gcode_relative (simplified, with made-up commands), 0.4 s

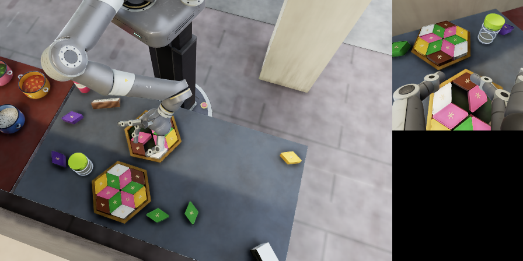R 407 268 907, 70 -13 -70, -17 -99 1, 55, tips 0 -40 176, 30 124 157, 0 38 178, -30 123 158. Camera 628 681 2034, -33 -23 -92, -60 80 2

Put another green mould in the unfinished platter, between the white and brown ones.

G91 G1 X58.4 Y75.5 Z1.3 A0.3 B1.3 C-5.5 S55.1
M100 (ring) 0.0 0.4 -1.1
